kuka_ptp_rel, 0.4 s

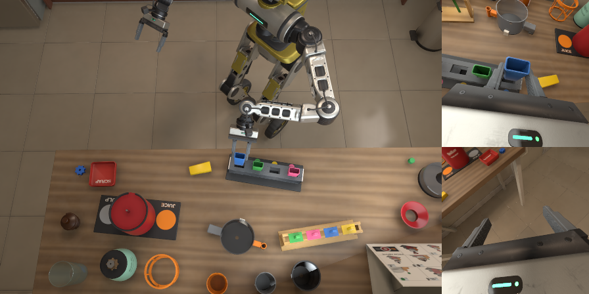R joints 100 93 -104 131 56 -42 -140, 453 -326 991, 77 16 -62, 21 -98 0, 110. L joints 84 57 -90 112 37 -88 -87, 533 327 964, 61 43 -66, 58 -82 0, 43. Torso joints 386. Base. Camera 879 595 2288, -23 -25 -94, -71 70 -1

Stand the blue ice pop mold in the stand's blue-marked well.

L: PTP_REL {A1 -1.77, A2 0.57, A3 -0.70, A4 0.46, A5 -1.91, A6 1.38, A7 1.66}
L: GRIP(37.4)
